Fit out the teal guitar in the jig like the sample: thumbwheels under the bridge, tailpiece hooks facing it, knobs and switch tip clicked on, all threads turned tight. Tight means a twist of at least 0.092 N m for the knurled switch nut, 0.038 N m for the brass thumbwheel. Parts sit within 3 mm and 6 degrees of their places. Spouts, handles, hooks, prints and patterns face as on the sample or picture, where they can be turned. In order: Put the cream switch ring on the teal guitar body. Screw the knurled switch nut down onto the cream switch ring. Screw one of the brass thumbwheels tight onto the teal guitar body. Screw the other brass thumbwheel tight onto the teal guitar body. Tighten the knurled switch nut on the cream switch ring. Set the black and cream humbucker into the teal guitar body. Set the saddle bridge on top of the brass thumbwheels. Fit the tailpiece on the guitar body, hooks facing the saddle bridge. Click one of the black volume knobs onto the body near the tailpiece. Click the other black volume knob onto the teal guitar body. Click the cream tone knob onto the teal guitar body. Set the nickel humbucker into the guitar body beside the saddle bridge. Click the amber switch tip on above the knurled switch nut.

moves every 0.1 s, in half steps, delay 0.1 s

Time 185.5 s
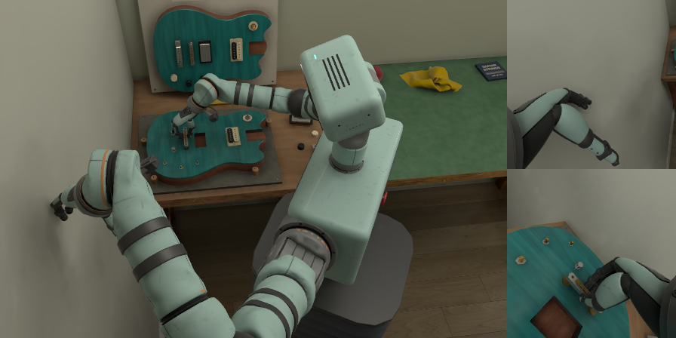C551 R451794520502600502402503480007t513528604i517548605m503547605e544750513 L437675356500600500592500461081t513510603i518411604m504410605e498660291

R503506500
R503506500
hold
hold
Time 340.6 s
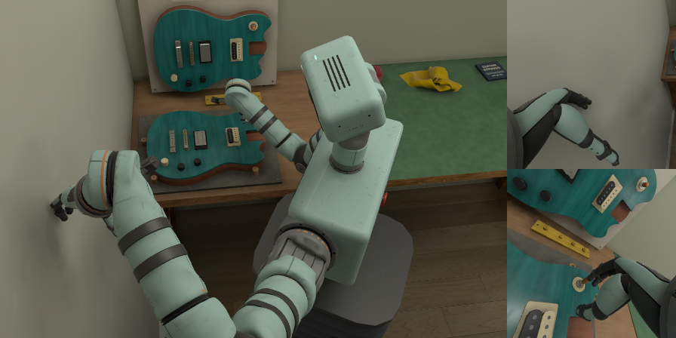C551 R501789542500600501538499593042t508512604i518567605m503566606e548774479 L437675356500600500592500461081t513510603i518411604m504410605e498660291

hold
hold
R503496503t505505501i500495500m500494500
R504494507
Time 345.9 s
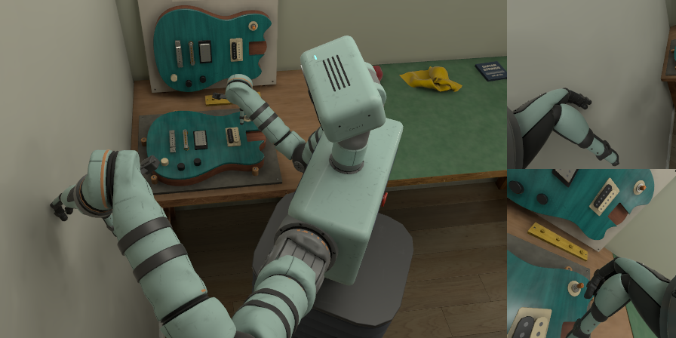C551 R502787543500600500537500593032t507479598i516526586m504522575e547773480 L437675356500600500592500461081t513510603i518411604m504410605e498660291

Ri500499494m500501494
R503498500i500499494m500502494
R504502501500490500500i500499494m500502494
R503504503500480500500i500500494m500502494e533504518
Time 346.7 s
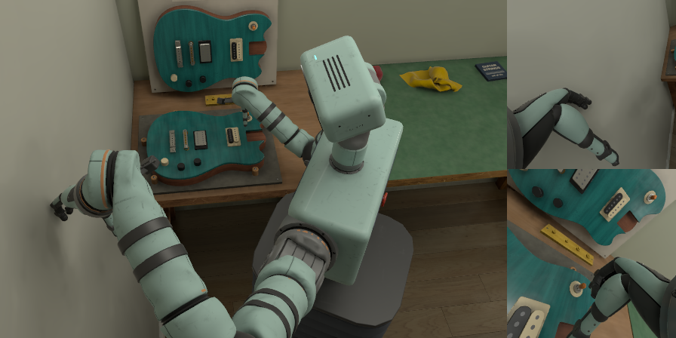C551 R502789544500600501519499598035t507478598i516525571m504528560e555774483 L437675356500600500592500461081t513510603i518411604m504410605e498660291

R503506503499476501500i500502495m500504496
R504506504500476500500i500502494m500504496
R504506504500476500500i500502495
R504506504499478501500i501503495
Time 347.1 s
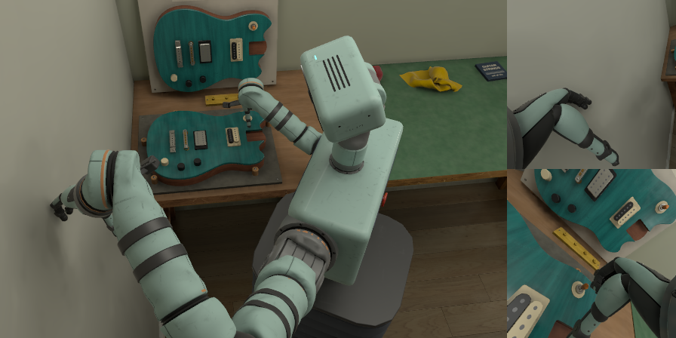C551 R502791545501600501501499600039t507478598i516527563m504533554e562774487 L437675356500600500592500461081t513510603i518411604m504410605e498660291

R503502503499486501500i501503496
R503498500500496500500i501503496e511496508
Ri500503496
Ri500504496
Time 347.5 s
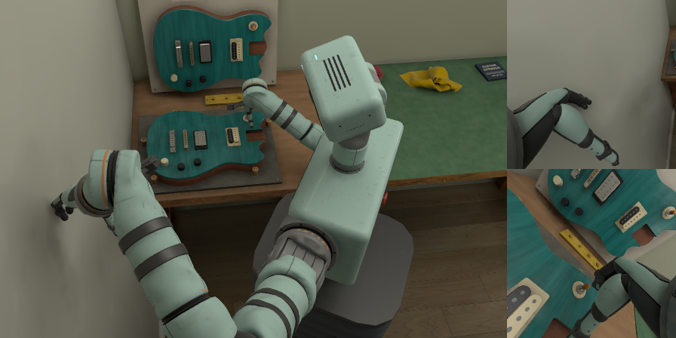C551 R503792545500600500493500600042t507478598i517531558m504534554e567773489 L437675356500600500592500461081t513510603i518411604m504410605e498660291

R500498500i500504496
hold
R501500499
R504504496
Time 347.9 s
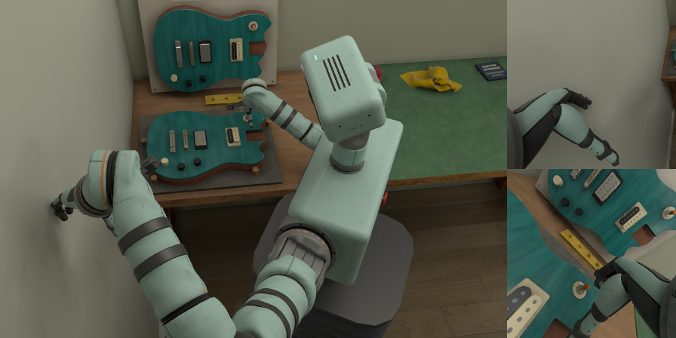C551 R503792545500600500493500600044t507478598i517535553m504534554e567773490 L437675356500600500592500461081t513510603i518411604m504410605e498660291

R507506493
R507510493
R507512496
R506512497
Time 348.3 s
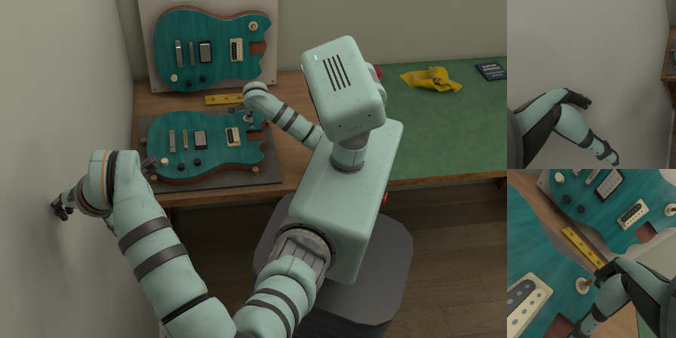C551 R504794544500600500493500600044t507478598i517535553m504534554e568773489 L437675356500600500592500461081t513510603i518411604m504410605e498660291

R503510497
R501506499
hold
R501500501
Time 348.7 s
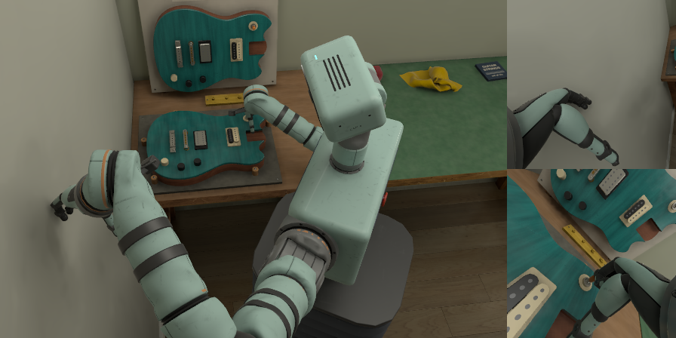C551 R504796544500600500493500600044t507478598i517535553m504534554e570774488 L437675356500600500592500461081t513510603i518411604m504410605e498660291

hold
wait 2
R501498499
R501500499
hold
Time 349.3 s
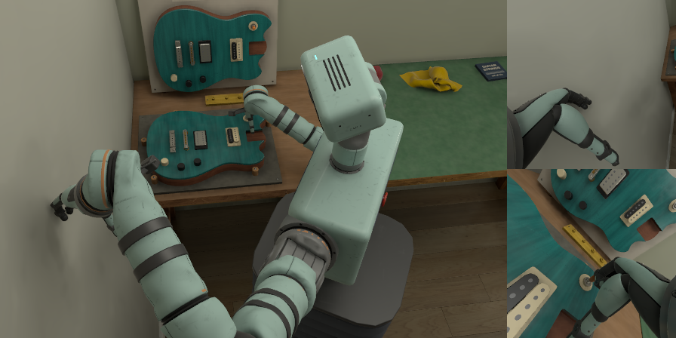C551 R504797544500600500493500600044t507478598i517535553m504534554e570774488 L437675356500600500592500461081t513510603i518411604m504410605e498660291

R501500501
R501500501
R503500500
hold
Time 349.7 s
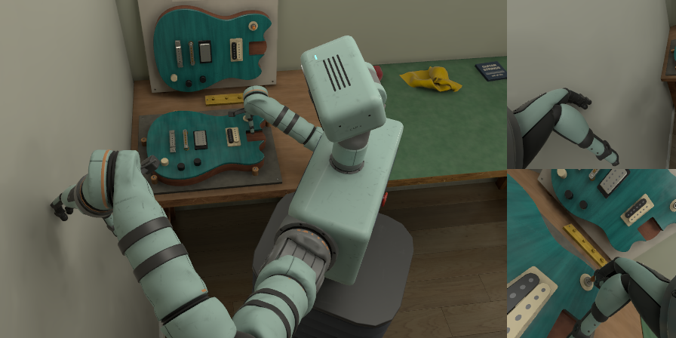C551 R504797544500600500493500600044t507478597i517535553m504534554e570774488 L437675356500600500592500461081t513510603i518411604m504410605e498660291

hold
Ri501499500
hold
hold
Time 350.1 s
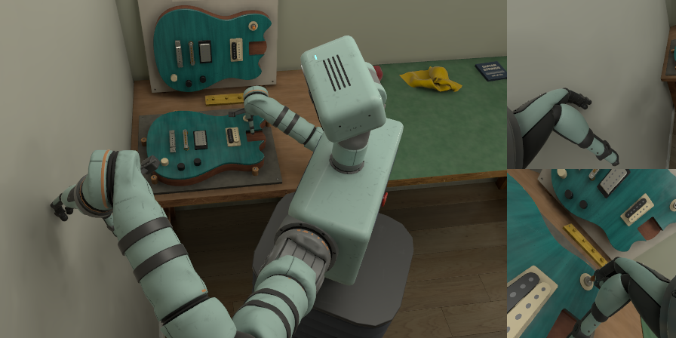C551 R504798544500600500493500600044t507478597i517535553m504534554e570774488 L437675356500600500592500461081t513510603i518411604m504410605e498660291

Ri500500501
hold
Ri499501501
R501498501i499502500
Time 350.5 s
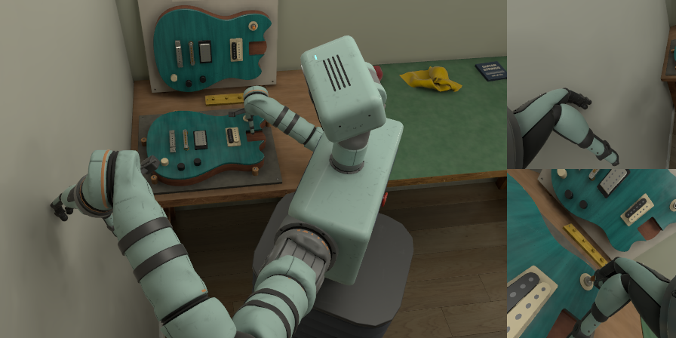C551 R504797544500600500493500600044t507478597i518535554m504534554e570774488 L437675356500600500592500461081t513510603i518411604m504410605e498660291

R503500503
R504500504i499502499
Ri500500499
R503500503i501499499
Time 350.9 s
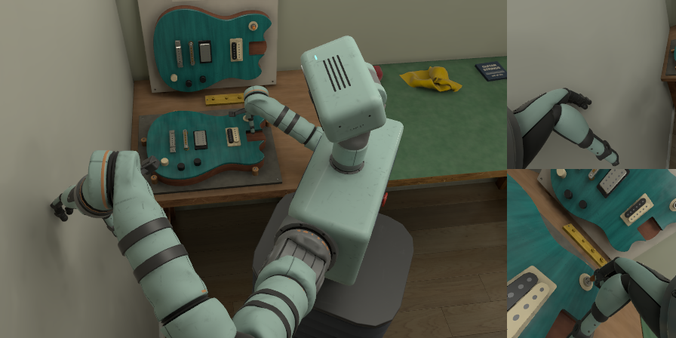C551 R504797544500600501493499600045t507478597i516537553m504534554e571774488 L437675355500600500592500461081t513510603i518411604m504410605e498660291

R501500504i502497500
R503500503i502497501
R503500503i502497502
Ri501499502
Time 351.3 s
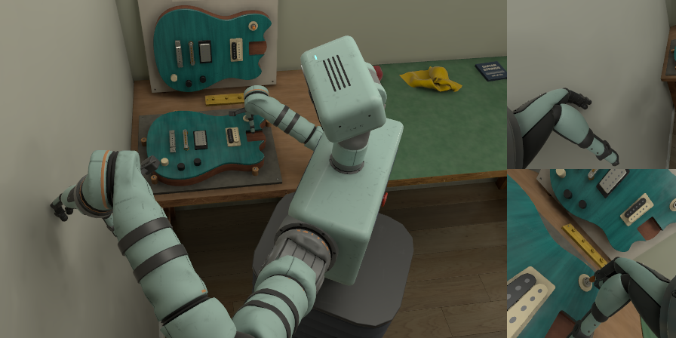C551 R504797544500600501493499600043t507478597i518534553m504534554e571774489 L437675355500600500592500461081t513510603i518411604m504410605e498660291

Ri499501502
Ri498504501
Ri497506500
Ri498506499
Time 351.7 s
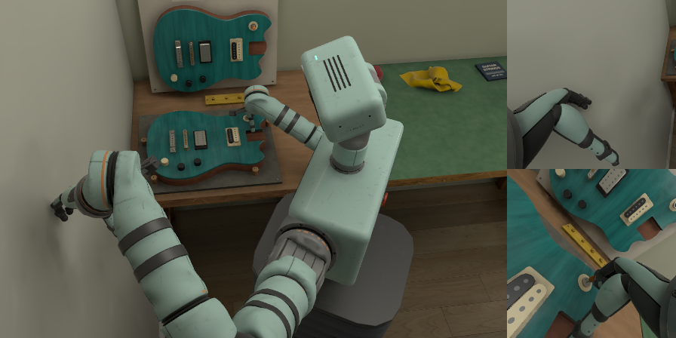C551 R504797545500600501493499600044t507478597i517535555m504534554e571773489 L437675355500600500592500461081t513510603i518411604m504410605e498660291

Ri498505498
Ri500501497
Ri501496497
Ri502492497
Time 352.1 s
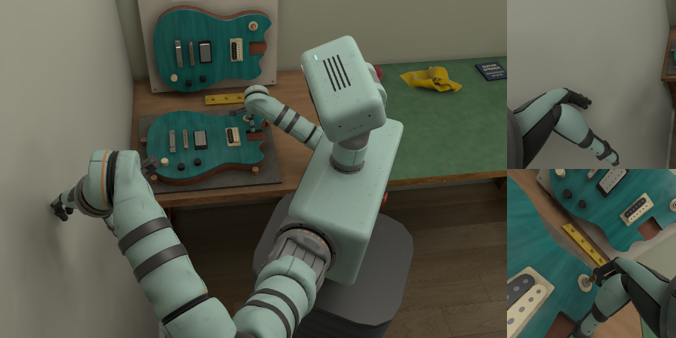C551 R504797545500600501493499600046t507478597i516540552m504534554e571773489 L437675356500600500592500461081t513510603i518411604m504410605e498660291

Ri503492497
Ri504493499
Ri504496504
Ri501501508
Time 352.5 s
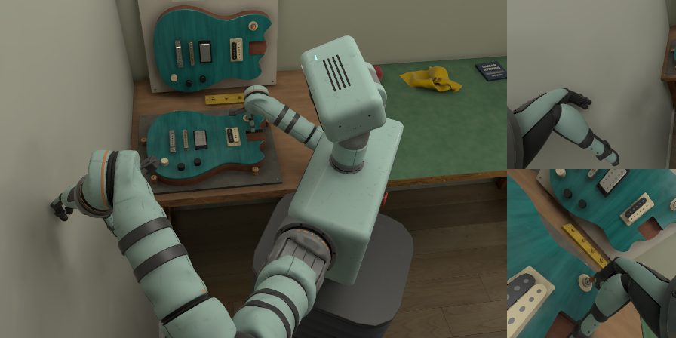C551 R504798545500600500493500600042t507478597i519531550m504534554e571773489 L437675356500600500592500461081t513510603i518411604m504410605e498660291

Ri498505506
Ri497508503
Ri497509502
Ri498508501
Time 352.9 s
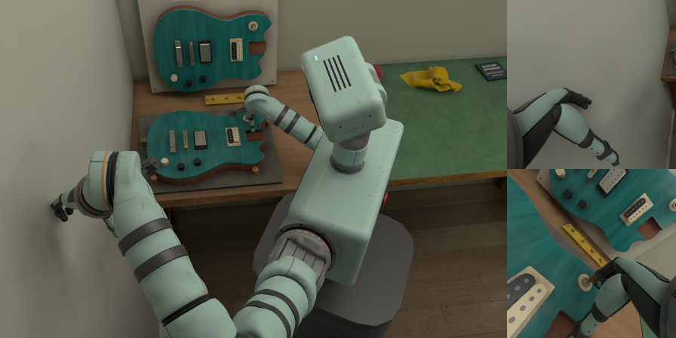C551 R504797544500600501493499600044t507478597i518536556m504534554e571773489 L437675355500600500592500461081t513510603i518411604m504410605e498660291

R501502501i498505499
R503502500i499500496
R503502500i500495495
R503504500i501491497
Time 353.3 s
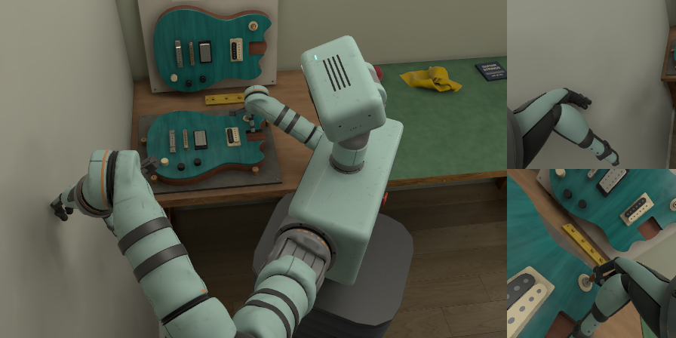C551 R504798545500600501493499600047t507478597i516541554m504534554e571773489 L437675356500600500592500461081t513510603i518411604m504410605e498660291

Ri502492497
R504508499i504492496
Ri505494499
Ri503498502
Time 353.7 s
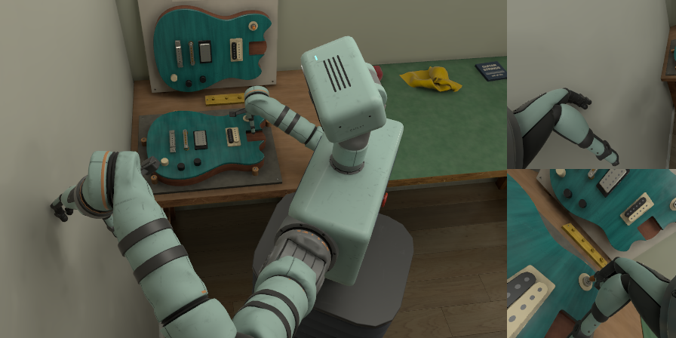C551 R505798544500600501493499600042t507478597i519531550m504534554e571774489 L437675355500600500592500461081t513510603i518411604m504410605e498660291

Ri500505506
Ri496508504
Ri496508503
R500506503i498508503
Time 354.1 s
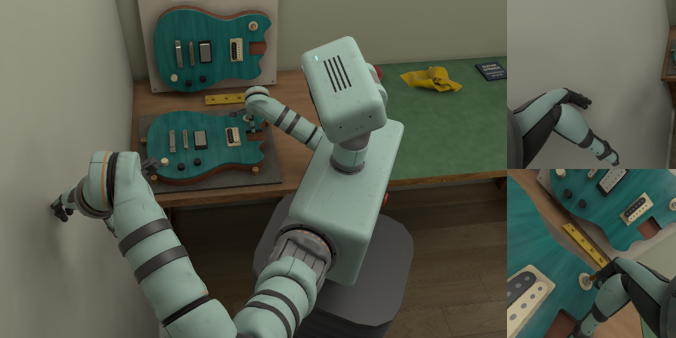C551 R505798544500600501493499600043t507478597i518534553m504534554e571774489 L437675355500600500592500461081t513510603i518411604m504410605e498660291

Ri499508503
hold
Ri499500501
Ri500493499
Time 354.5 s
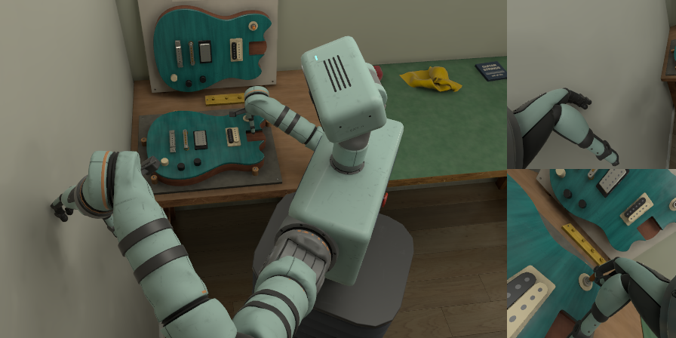C551 R504798544500600501493499600048t507478597i516542555m504534554e571774489 L437675355500600500592500461081t513510603i518411604m504410605e498660291

Ri501491498
Ri502491497
Ri503492496
Ri505494494
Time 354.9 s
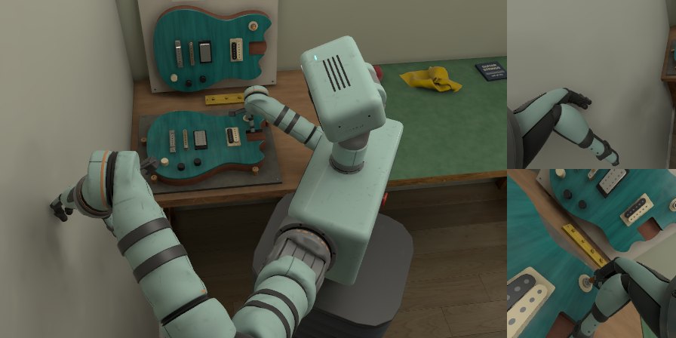C551 R504798545500600501493499600043t507478597i517533554m504534554e571773489 L437675355500600500592500461081t513510603i518411604m504410605e498660291

Ri503499495
Ri500505498
Ri496508504
Ri496508504
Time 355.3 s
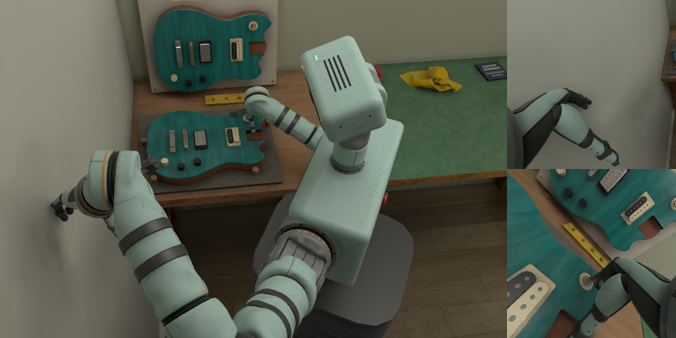C551 R505798544500600501493499600042t507478597i520532548m504534554e571774489 L437675355500600500592500461081t513510603i518411604m504410605e498660291

Ri497508504
Ri499507504
Ri500504506
Ri501499507
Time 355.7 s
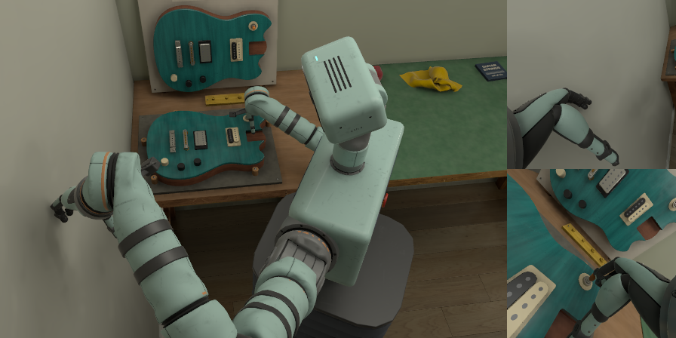C551 R505798544500600501493499600047t507478597i516541553m504534554e571774489 L437675355500600500592500461081t513510603i518411604m504410605e498660291

Ri502495503
Ri502492498
Ri503491498
Ri503493496
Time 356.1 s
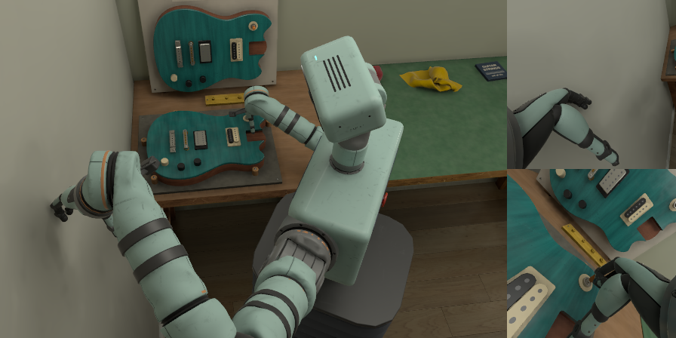C551 R504798545500600501493499600044t507478597i518536557m504534554e571773489 L437675355500600500592500461081t513510603i518411604m504410605e498660291

Ri502496493
Ri499501491
Ri496504495
Ri496507500
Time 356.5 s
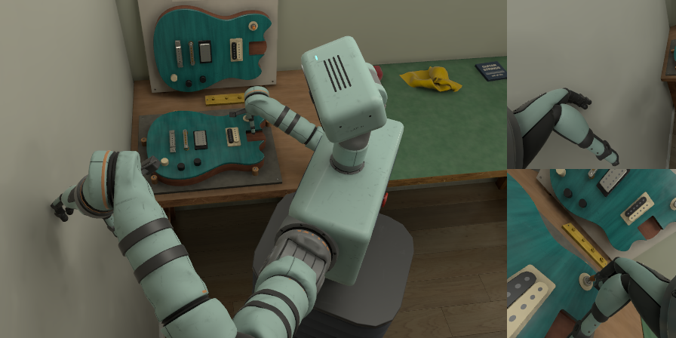C551 R505798544500600501493499600042t507478597i519531549m504534554e571774489 L437675355500600500592500461081t513510603i518411604m504410605e498660291

Ri497508504
hold
Ri500503506
Ri501500509
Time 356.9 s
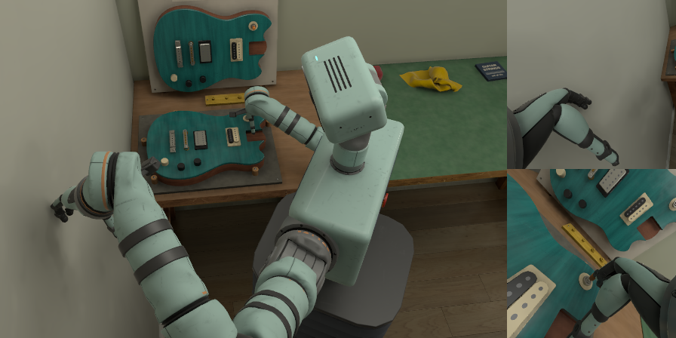C551 R505798544500600501493499600046t507478597i515539550m504534554e571774488 L437675355500600500592500461081t513510603i518411604m504410605e498660291

Ri503500509
Ri503499507
Ri503496503
Ri503492497
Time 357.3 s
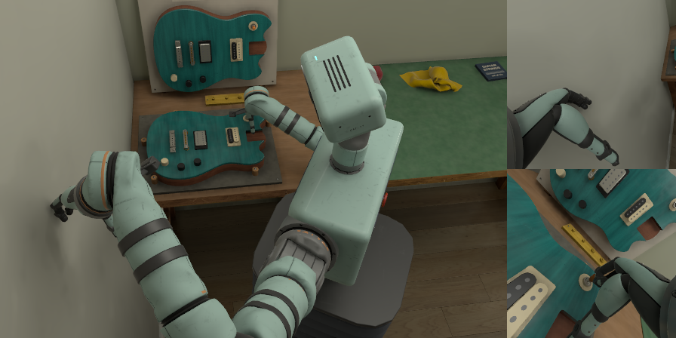C551 R504798544500600501493499600045t507478597i518538559m504534554e571774489 L437675355500600500592500461081t513510603i518411604m504410605e498660291

Ri502494496
hold
Ri501498497
Ri501498498
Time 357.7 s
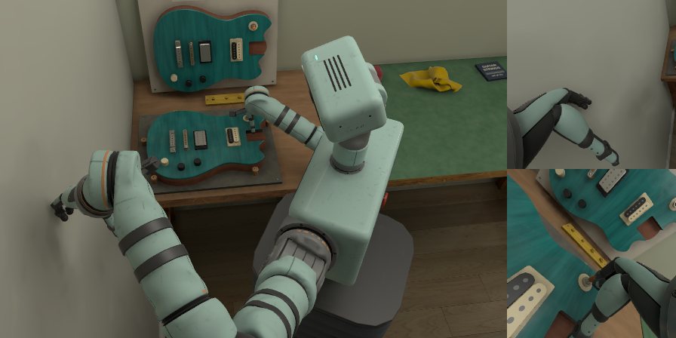C551 R505798545500600501493499600042t507478597i520531556m504534554e571773489 L437675355500600500592500461081t513510603i518411604m504410605e498660291

Ri501498498
Ri502497498
Ri502497498
Ri502497498
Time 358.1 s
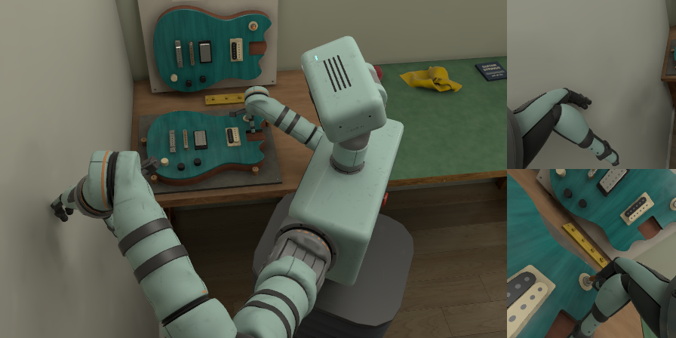C551 R505798544500600501493499600041t507478597i522528554m504534554e571774489 L437675355500600500592500461081t513510603i518411604m504410605e498660291

hold
Ri501499499
hold
hold
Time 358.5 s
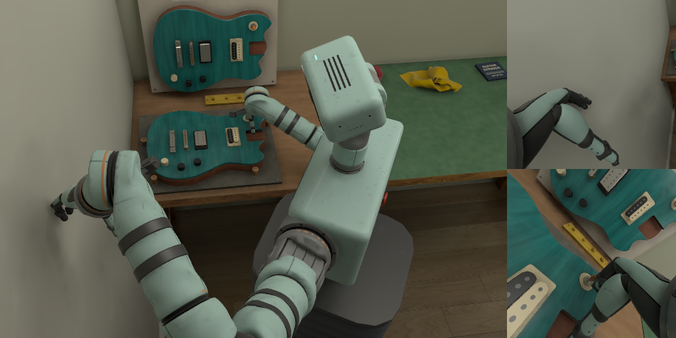C551 R505798544500600501493499600039t507478597i524526551m504534554e571774489 L437675355500600500592500461081t513510603i518411604m504410605e498660291

hold
hold
hold
hold
